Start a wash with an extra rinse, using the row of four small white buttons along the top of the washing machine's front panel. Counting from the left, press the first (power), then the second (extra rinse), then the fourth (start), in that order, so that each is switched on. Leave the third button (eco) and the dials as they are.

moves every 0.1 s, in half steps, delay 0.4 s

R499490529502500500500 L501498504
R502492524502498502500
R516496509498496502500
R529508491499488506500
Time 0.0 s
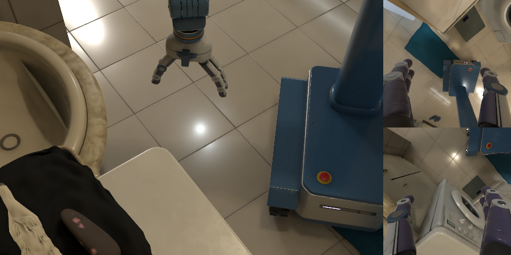C554 R497718435500600501598500482126t500425646i512574647m488574647e498635516 L668716372500600500402500518126t500575645i512426647m488426647e678589423

R545524469503478514500 L501498504
R561538446506468519500
R573546432509462525500
R576552425509458527500
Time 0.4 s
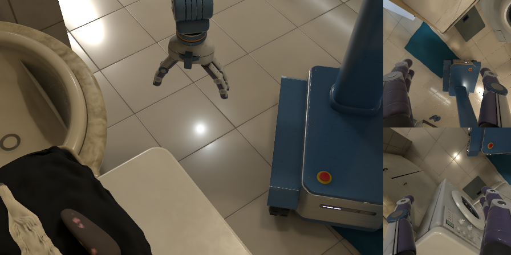C554 R499718433498600501599502485126t500425646i512574647m488574647e499621509 L668716373500600500402500518126t500575645i512426647m488426647e678589423

R574552426507456527500
R568552429507452529500
R562548430508450531500
R557546433508448531500
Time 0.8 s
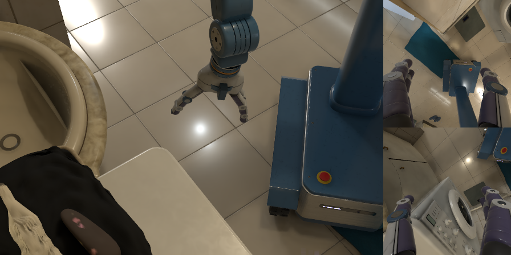C554 R511727419481598504598518508126t500425646i512574647m488574647e518600469 L668716372500600500402500518126t500575645i512426647m488426647e678589423

R548540438508448531500 L500498502
R537536446508448533500
R526530453508448533500
R513524461508452531500
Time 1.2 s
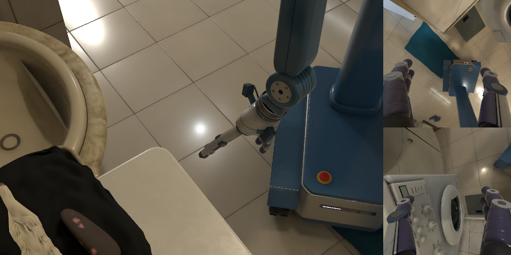C554 R523738403459591501583536542126t500425646i512574647m488574647e550607439 L668716373500600500402500518126t500575645i512426647m488426647e678589423

R502516469507456529500
R496510478507460527500
R492506487506468521500
R491502494503476516500
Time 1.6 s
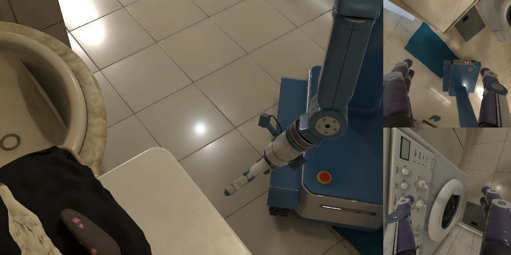C554 R529745390441580489552548571126t500425646i512574647m488574647e568620430 L668716373500600500402500518126t500575645i512426647m488426647e678589423

R490498500502484510500
R492498503501492506500
hold
hold
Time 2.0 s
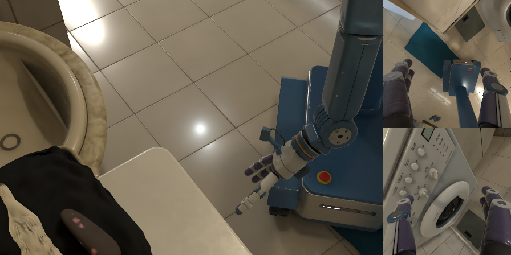C554 R528747385433571478526550583126t500425646i512574647m488574647e572628429 L668716372500600500402500518126t500575645i512426647m488426647e678589423

hold
hold
hold
R499494508
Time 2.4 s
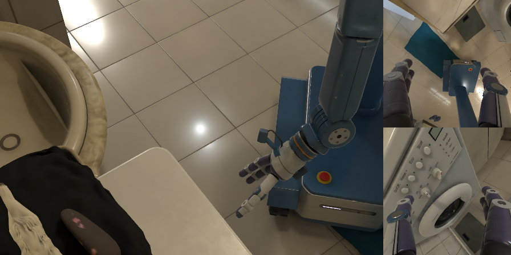C554 R527747384432568474517550585126t500425646i512574647m488574647e571630429 L668716373500600500402500518126t500575645i512426647m488426647e678589423

hold
hold
R501498506
hold
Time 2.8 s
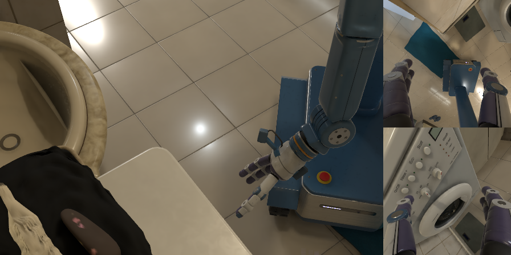C554 R527747384432568474517550585126t500425646i512574647m488574647e571630429 L668716373500600500402500518126t500575645i512426647m488426647e678589423

R499498504
R491502496
R484504489
R479502487
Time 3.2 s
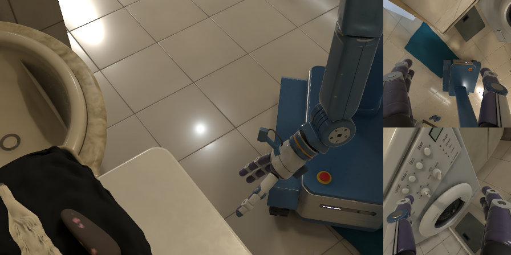C554 R527747384432568474517550585126t500425646i512574647m488574647e571629429 L668716373500600500402500518126t500575645i512426647m488426647e678589423

R480498491
R480496493
R483496495
R489496498
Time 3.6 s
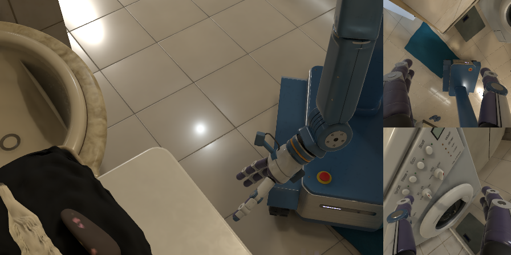C554 R525748382432568474517550585126t500425646i512574647m488574647e570631429 L668716373500600500402500518126t500575645i512426647m488426647e678589423

hold
hold
R499498508
R506498513
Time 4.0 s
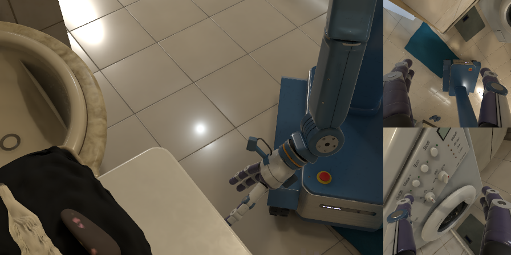C554 R521748379432568474517550585126t500425646i512574647m488574647e567632429 L668716373500600500402500518126t500575645i512426647m488426647e678589423

R514498520
R511498528
R505496536
R493498538
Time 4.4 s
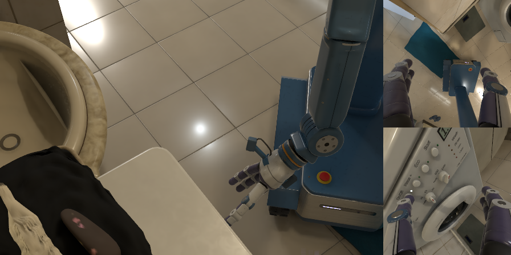C554 R521748379432568474517550585126t500426646i512574647m488574647e567632429 L668716373500600500402500518126t500575645i512426647m488426647e678589423

R482498536
R474498523
R472496511
R472498503
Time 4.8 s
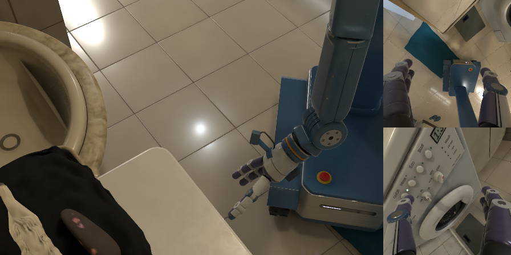C554 R523748384432568474517550585126t500425646i512574647m488574647e568630429 L668716373500600500402500518126t500575645i512426647m488426647e678589423

R477496496
R487496498
R496496503
hold
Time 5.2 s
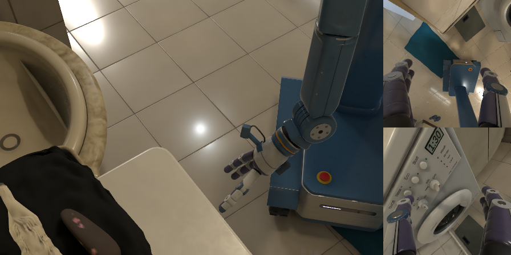C554 R518748387432568474517550585126t500425646i512574647m488574647e564630430 L668716373500600500402500518126t500575645i512426647m488426647e678589423

Rt500498499
R499498506
R506498513t500497499
R516498521
R514498534
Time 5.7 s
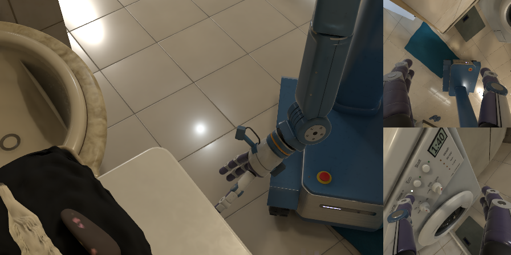C554 R516748386432568474517550585126t500427646i512574647m488574647e562630430 L668716373500600500402500518126t500575645i512426647m488426647e678589423

R504498546
R486498555t500501500
R472498558
R463500554
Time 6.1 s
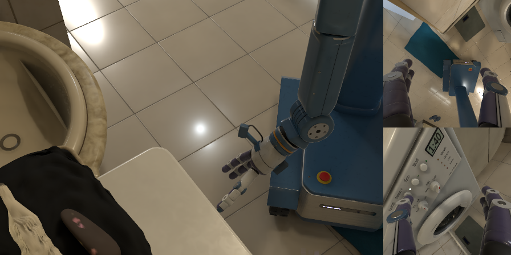C554 R518748388432568474517550585126t500424645i512574647m488574647e563629430 L668716372500600500402500518126t500575645i512426647m488426647e678589423

R463498541
R466498525
R469496508
R473498499
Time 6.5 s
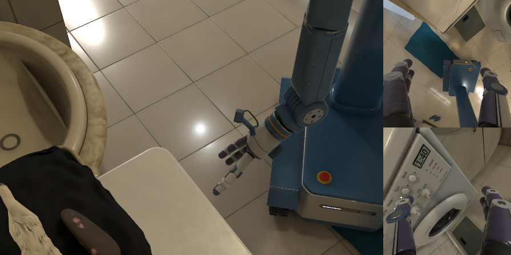C554 R515748398432568474517550585126t500425645i512574647m488574647e559627431 L668716373500600500402500518126t500575645i512426647m488426647e678589423

R479496494
R487498498
hold
hold
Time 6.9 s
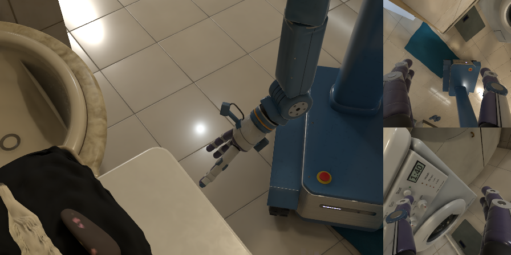C554 R508748401432568474517550585126t500425645i512574647m488574647e551627434 L668716373500600500402500518126t500575645i512426647m488426647e678589423

R510498512
R525498524
R546494538
R562492550
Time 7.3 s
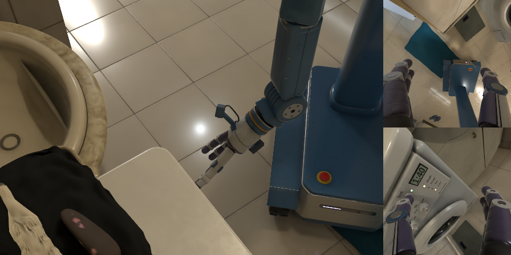C554 R506748400432568474517550585126t500425645i512574647m488574647e550628434 L668716373500600500402500518126t500575645i512426647m488426647e678589423

R572488558
R572486558
R560484548
R543486537
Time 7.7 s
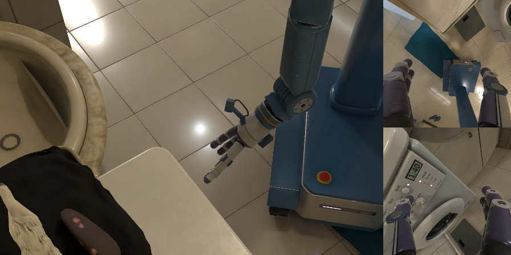C554 R513748405432568474517550585126t500425645i512574647m488574647e553627433 L668716372500600500402500518126t500575645i512426647m488426647e678589423

R520492523500500500500
hold
hold
hold
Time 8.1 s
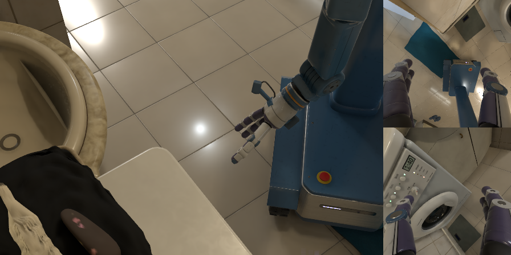C554 R527745415432568474517550585126t500425645i512574647m488574647e566624430 L668716373500600500402500518126t500575645i512426647m488426647e678589423

R501498504
hold
hold
hold
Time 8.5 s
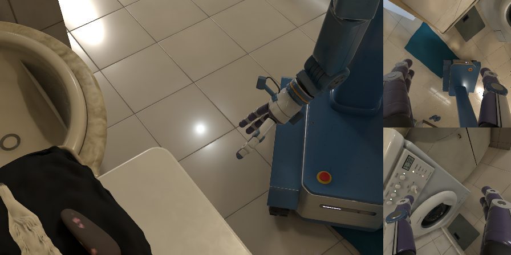C554 R528744416432568473517550585126t500425645i512574647m488574647e570623430 L668716373500600500402500518126t500575645i512426647m488426647e678589423

hold
hold
hold
hold
hold
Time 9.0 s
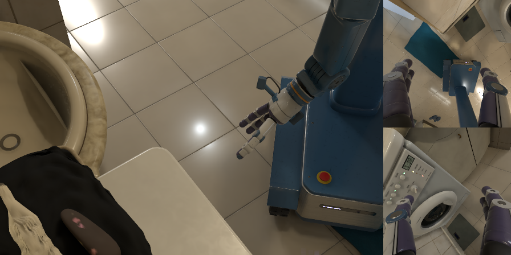C554 R529744416432568474517550585126t500425645i512574647m488574647e570623430 L668716373500600500402500518126t500575645i512426647m488426647e678589423

hold
hold
hold
hold
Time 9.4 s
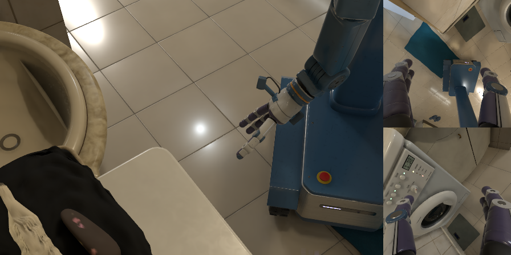C554 R529744416432568474517550585126t500425645i512574647m488574647e570623430 L668716373500600500402500518126t500575645i512426647m488426647e678589423

hold
hold
hold
hold
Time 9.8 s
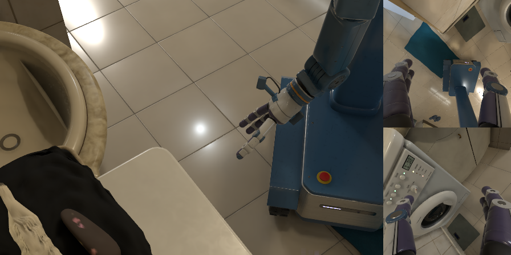C554 R529744416432568474517550585126t500425645i512574647m488574647e570623430 L668716373500600500402500518126t500575645i512426647m488426647e678589423

done
